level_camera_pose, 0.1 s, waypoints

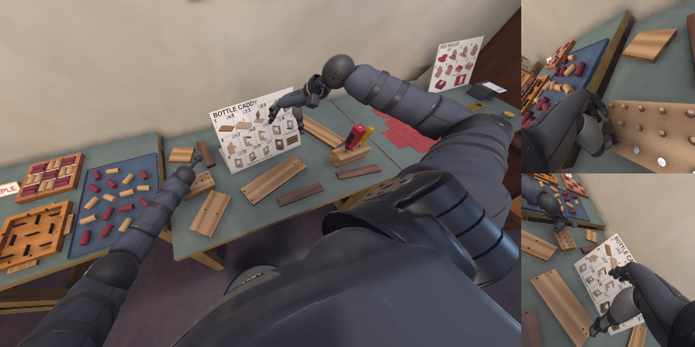R 88 404 476, 0 100 0, -87 0 50, 96, tips 15 -12 123, 21 106 124, 4 106 125, -13 107 122, -28 104 102. L -352 692 380, 0 100 0, 93 0 -38, 6, tips 17 -32 106, 18 -62 107, 6 -43 74, -10 -40 66, -22 -39 60. Base. Head -31 56. Camera 720, 0 83 56, 100 0 0
R522601369500600500413500550096t500500500i500500500m500500500r500500500l500500500 L412673345500600500593500462006t500500500i500500500m500500500r500500500l500500500 B500500500 E500500

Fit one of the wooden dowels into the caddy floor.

R522601369499600500414499550096 L412673345500600500593500463000t500496500i500504500m499500500r500501500l501500500
